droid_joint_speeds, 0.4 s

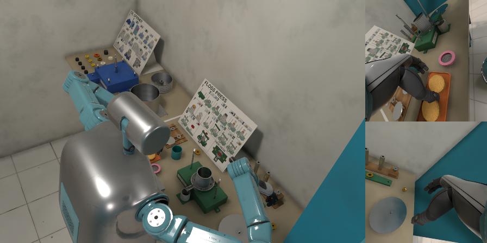R joints 124 63 -93 130 72 -101 92, 463 -294 278, -1 -2 -100, 87 -50 0, 80, tips 15 -1 124, 24 94 125, 7 94 125. L joints 69 94 -91 140 58 -31 11, 340 279 57, 0 0 -100, -71 70 0, 70, tips 15 -4 124, 24 -89 125, 6 -89 125. Torso joints 235. Base. Camera -200 -653 1264, 45 58 -68, 84 -53 10

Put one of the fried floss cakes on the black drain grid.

[0.00, 0.00, 0.00, 0.00, 0.00, 0.00, 0.00, 0.16, 0.000, 0.000, 0.000, 0.000, 0.000, 0.000, 0.000, 0.000, 0.000, -0.13, -0.15, -0.11, -0.14, -0.37, 0.10, 0.22, 0.27, 0.000, 0.000, 0.000, 0.000, 0.000, 0.000, 0.000, 0.000, 0.000, 0.000, 0.000, 0.000, 0.000]
